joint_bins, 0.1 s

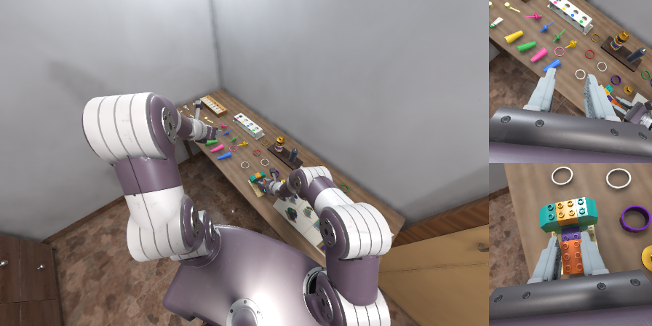R joints -26 45 60 62 150 33 10, 487 83 91, 48 53 -70, 74 -67 0, 31. L joints 30 -8 31 115 88 21 70, 462 330 419, 71 0 -70, 0 -100 -1, 43. Torso joints 820. Base. Camera 12 26 907, 56 20 -80, 34 -94 0

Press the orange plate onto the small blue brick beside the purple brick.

128 129 128 128 128 128 128 56 128 128 128 128 128 128 128 116 128 128 128 128
